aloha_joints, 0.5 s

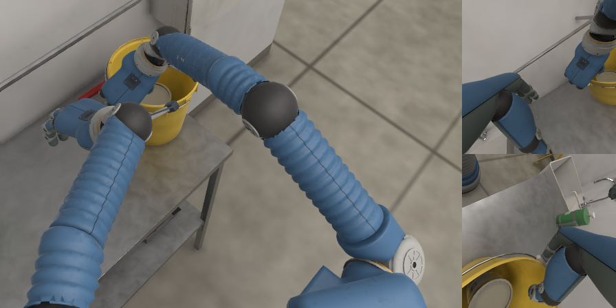R joints 129 -8 -21 73 -123 48 37, 874 -322 243, 49 -34 -80, 2 92 -38, 33, tips 27 34 198, 27 116 200, 11 70 119, -19 64 107. L joints 136 7 61 88 101 62 -105, 711 -62 409, 0 0 -100, -100 0 0, 154, tips 26 17 196, 37 -167 199, 7 -168 200, -22 -169 194. Torso joints 316. Camera 161 358 1480, 24 -50 -83, -77 -62 15
[2.379, 0.126, 1.057, 1.528, 1.767, 1.090, -1.830, 1.00, 0.026, 0.017, 0.196, 0.037, -0.167, 0.199, 0.007, -0.168, 0.200, -0.022, -0.169, 0.194, 2.258, -0.146, -0.369, 1.268, -2.146, 0.842, 0.649, 0.22, 0.027, 0.034, 0.198, 0.027, 0.116, 0.200, 0.011, 0.070, 0.119, -0.019, 0.064, 0.107, 0.316]

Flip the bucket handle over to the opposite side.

[2.378, 0.124, 1.056, 1.526, 1.768, 1.091, -1.830, 1.00, 0.026, 0.017, 0.196, 0.037, -0.167, 0.199, 0.007, -0.168, 0.200, -0.022, -0.169, 0.194, 2.340, -0.086, -0.398, 1.216, -2.167, 0.979, 0.683, 0.21, 0.027, 0.033, 0.198, 0.027, 0.116, 0.200, 0.011, 0.070, 0.120, -0.019, 0.064, 0.107, 0.317]
